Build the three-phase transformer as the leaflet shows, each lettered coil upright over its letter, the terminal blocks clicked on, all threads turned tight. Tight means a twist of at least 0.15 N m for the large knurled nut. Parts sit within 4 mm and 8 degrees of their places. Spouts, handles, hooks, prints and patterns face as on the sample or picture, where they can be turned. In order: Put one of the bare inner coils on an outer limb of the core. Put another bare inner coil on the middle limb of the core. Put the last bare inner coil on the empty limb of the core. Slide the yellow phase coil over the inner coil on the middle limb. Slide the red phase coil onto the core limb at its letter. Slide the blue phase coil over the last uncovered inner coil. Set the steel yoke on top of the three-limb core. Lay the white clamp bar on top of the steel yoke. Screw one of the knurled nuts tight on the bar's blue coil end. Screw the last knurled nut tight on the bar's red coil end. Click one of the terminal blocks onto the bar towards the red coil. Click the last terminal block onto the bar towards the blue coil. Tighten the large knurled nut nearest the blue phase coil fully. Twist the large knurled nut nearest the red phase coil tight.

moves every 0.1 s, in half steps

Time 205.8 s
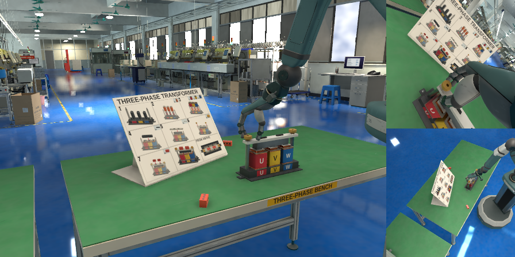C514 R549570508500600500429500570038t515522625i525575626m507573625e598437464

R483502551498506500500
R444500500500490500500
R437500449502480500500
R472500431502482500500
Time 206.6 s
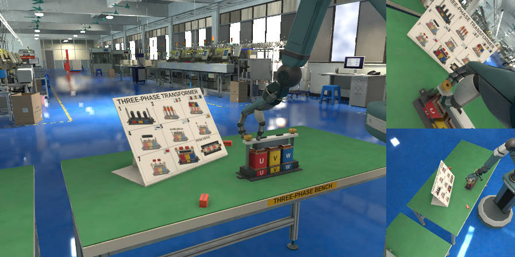C514 R548570506499600500428499569039t516522624i525576626m507574626e598437464

R483502551499506498500
R442500500500490498500
R435500448502480500500
R472500431502482500500
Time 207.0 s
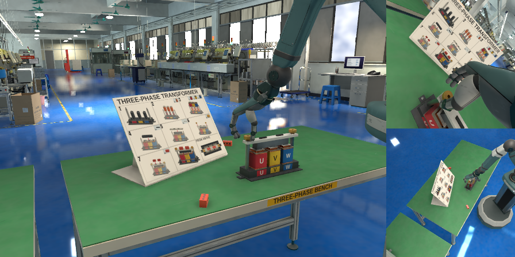C514 R541570507500600500425500566042t511515625i524572625m506572625e595439465

R519500449502494500500t505508500
R559500503500512500500
R567498552500522502500t500501500
R530502568498518500500
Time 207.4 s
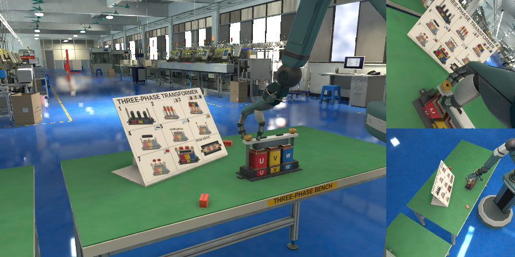C514 R549570508499600500429499570037t515522625i525575626m507573625e598437464

R483502551499506498500
R442500500500490498500
R435500448502480500500
R472500431502482500500
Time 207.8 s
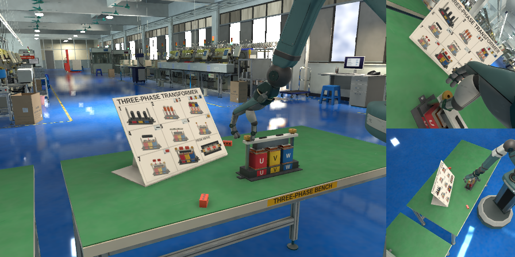C514 R541570507500600500425500566042t510515625i524572625m506572625e595439465

R519500449500494500500t506508499
R559500505500512500500t502503500
R570498549500522502500
R552502548500518500500t500499500
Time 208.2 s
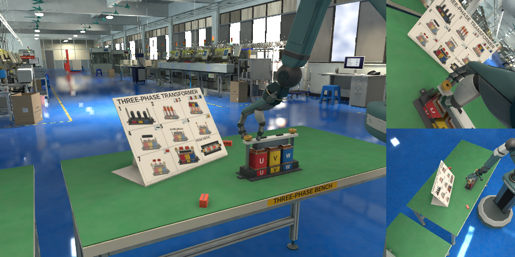C514 R550570507499600500429499570038t516522625i525577626m507573625e598437464

hold
Ri499495499
hold
hold
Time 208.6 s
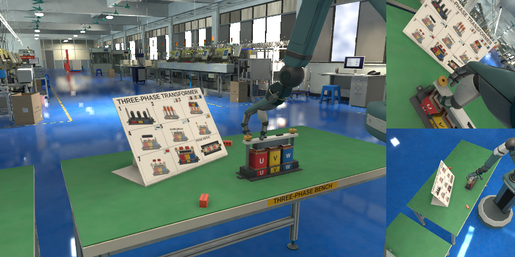C514 R551570508500600500430500571036t515521624i524572625m506572625e599437466

Ri500497500
R502500500i500498500
hold
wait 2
R479500519
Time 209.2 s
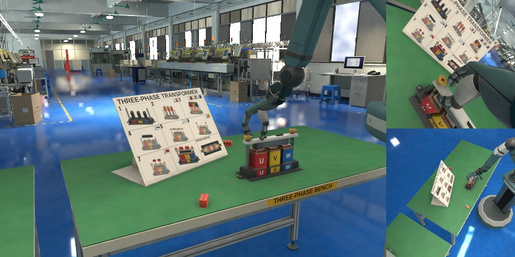C514 R552570509500600500430500571035t515521624i524571625m506572625e599437466

R459500533
R455500515500494500500i500501500
R463498482500490500500
R475498467500490500500
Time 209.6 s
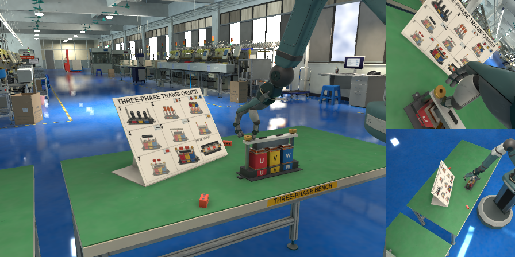C514 R544570511500600500427500569037t512520624i524571625m506572625e596439467

R483498469500492500500t503502500i500501500
R497500481503490497500t506505500
R513502489508486494500t505506500
R516500494515478491500t504506500
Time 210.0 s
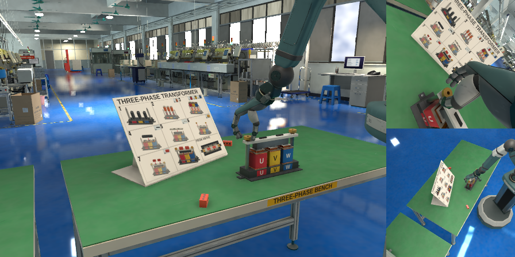C514 R543570507502600502423500564037t515520624i524572625m506572625e596438465

R507500496518470488500t501502500
R499500496520466487500t499500500
R497502495521466489500t498498500
R500500494523466489500
